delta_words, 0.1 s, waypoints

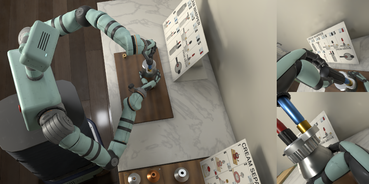R 20 1335 847, -7 9 99, 100 0 7, 77, tips 13 -5 104, 18 85 105, 4 83 106. L 21 1130 811, 1 100 3, -57 3 -82, 23, tips 14 -21 104, 20 -56 105, 5 -56 105. Base. Camera 1469, -2 88 48, 100 3 0

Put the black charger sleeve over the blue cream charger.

R right 0 tipaway 0 close 15t500515502i500491502m500496500 L down 29 close 14t502486496i498509498m500505498 B500499500
